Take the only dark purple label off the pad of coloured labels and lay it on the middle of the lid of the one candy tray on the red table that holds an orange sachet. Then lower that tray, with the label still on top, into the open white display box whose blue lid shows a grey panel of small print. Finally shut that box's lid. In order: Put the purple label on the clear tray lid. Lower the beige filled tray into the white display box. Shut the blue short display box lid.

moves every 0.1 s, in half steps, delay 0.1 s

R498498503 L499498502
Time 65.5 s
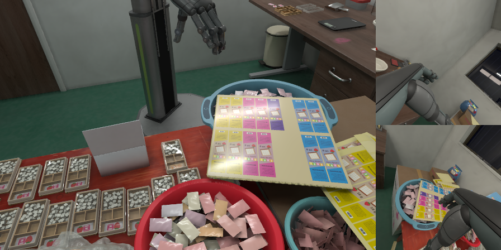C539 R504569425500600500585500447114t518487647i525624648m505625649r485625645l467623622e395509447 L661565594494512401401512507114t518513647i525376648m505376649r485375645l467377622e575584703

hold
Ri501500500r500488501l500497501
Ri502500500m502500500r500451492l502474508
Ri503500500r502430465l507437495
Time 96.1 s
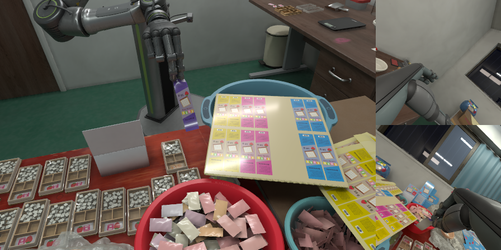C539 R487580398513579440516439423000t518548649i529560649m508560650r488551567l474550561e393561466 L660565595494512401401512507114t518513647i525376648m505376649r485375645l467377622e575584703

R461594495
R484602499500498500500
R494602501
R496584502
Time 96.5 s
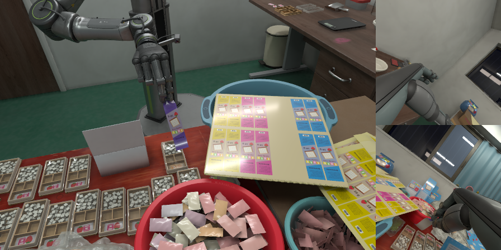C539 R480596397515579440518439423000t518548649i529560649m508560650r488551567l474550561e385563474 L661565594494512401401511507114t518513647i525376648m505376649r485375645l467377622e575584703

R498562503
R498534503
R499516502
R499504502
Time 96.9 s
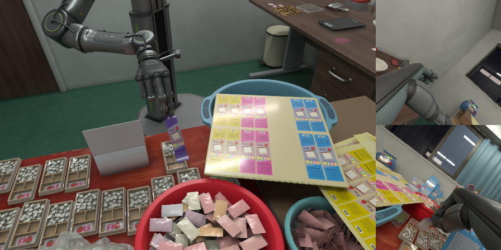C539 R480606397515579440519439423000t518548649i529559649m508560649r488551567l474550561e387574482 L661565594494512401401511507114t518513647i525376648m505376649r485375645l467377622e575584703

hold
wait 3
R499496502
R501496503
hold
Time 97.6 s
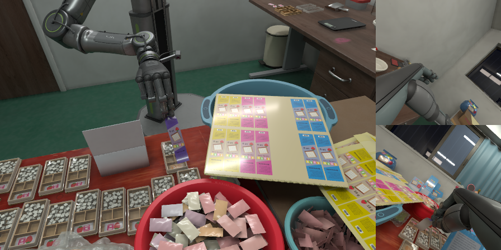C539 R480607397515579440519439423000t518548649i529559649m508560649r488551567l474550561e387574483 L661565594494512401401511507114t518513647i525376648m505376649r485375645l467377622e575584703

hold
hold
R493514507
R487530513499500502500
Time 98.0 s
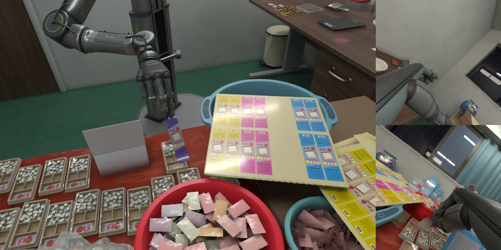C539 R480606397515579440519439423000t518548649i529560649m508560649r488551567l474550561e387574483 L661565595494512401401511507114t518513647i525376648m505376649r485375645l467377622e575584703

R481544516
R479546518
R480546521
R482548522
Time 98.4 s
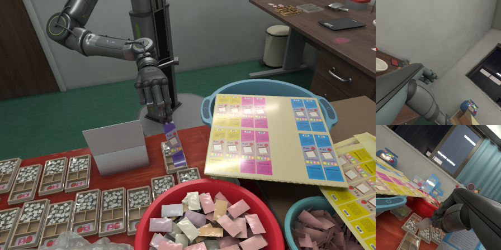C539 R478614400514579440519438424000t518548649i529560649m508560649r488551567l474550561e387578488 L661565595494512401401511507114t518513647i525376648m505376649r485375645l467377622e575584703

R485544528
R489542533
R493540538
R497542538
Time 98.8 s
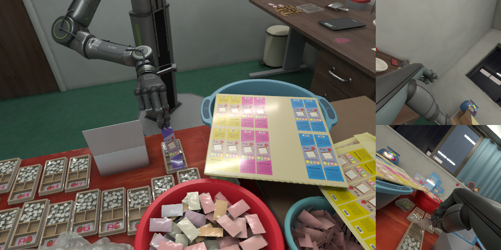C539 R475621404514579440519438424000t518548649i529559649m508560649r488551567l474550561e386583495 L661565594494512401401511507114t518513647i525376648m505376649r485375645l467377622e575584703

R499544535500498500500
R502546532
R504548528
R503548525
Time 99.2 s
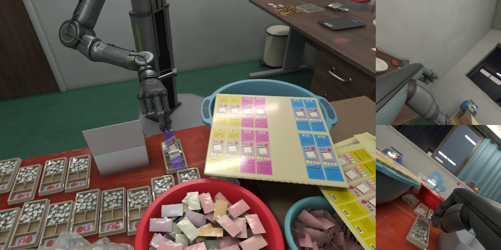C539 R475629410514579440520438424000t518548649i529559649m508560649r488551567l474550561e388588504 L661565595494512401401511507114t518513647i525376648m505376649r485375645l467377622e575584703

R503546521
R502540515
R501536510
R497532508
